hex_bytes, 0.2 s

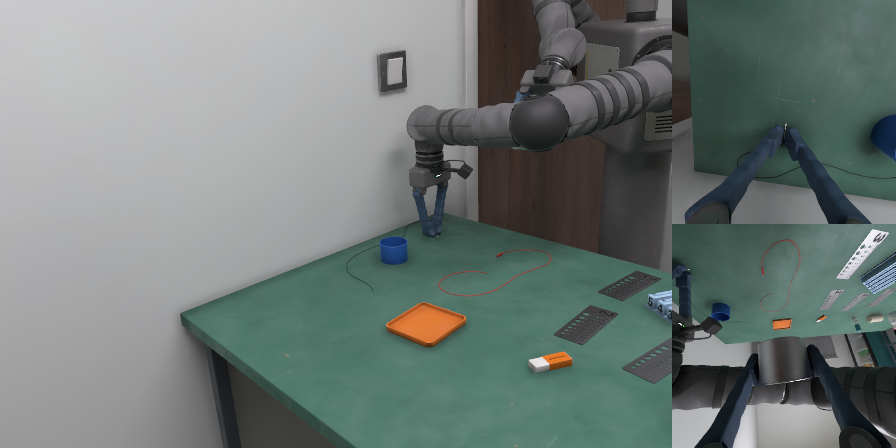R 367 278 1222, -49 59 -64, 79 0 -61, 70. L 186 523 1347, 0 100 0, -76 0 -65, 4. Camera 535, -3 34 94, 100 8 0

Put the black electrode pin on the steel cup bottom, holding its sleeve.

8008008008008008008438488226A97FA7EF7FFF78
